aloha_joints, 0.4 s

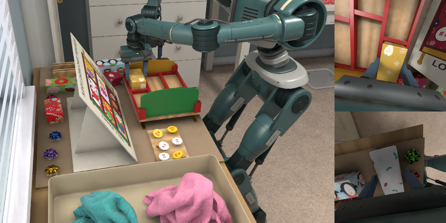R joints 88 66 -111 120 -102 70 152, 366 -281 48, 0 1 -100, -99 11 0, 72. L joints 84 -8 -98 58 -91 81 -30, 490 -100 87, 1 0 -100, 99 -12 1, 55. Torso joints 357. Base. Camera 898 1141 817, -33 -76 -56, -92 38 4
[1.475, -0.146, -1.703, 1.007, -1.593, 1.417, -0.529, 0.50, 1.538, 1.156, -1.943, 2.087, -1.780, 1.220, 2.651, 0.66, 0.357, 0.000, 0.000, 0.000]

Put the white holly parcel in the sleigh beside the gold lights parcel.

[1.471, -0.146, -1.703, 1.003, -1.591, 1.416, -0.533, 0.64, 1.536, 1.155, -1.942, 2.085, -1.780, 1.220, 2.651, 0.42, 0.357, 0.000, 0.000, 0.000]
